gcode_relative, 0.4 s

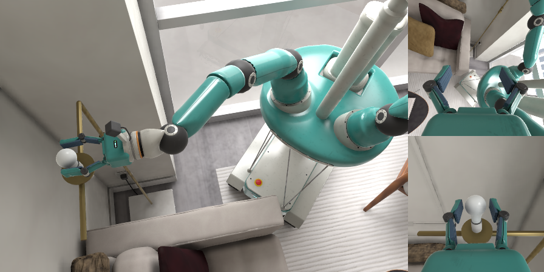R 769 -430 1393, 72 -69 4, -69 -73 0, 56. L 366 289 1335, 36 -72 -60, -67 -64 37, 96. Camera 800 -40 2063, -33 -23 -91, -56 83 -1

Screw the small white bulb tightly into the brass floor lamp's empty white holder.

T1 G91 G1 X0.4 Y0.1 Z0.6 A0.1 B-0.1 C6.1 S56.4
T2 G91 G1 X0.4 Y0.1 Z-0.1
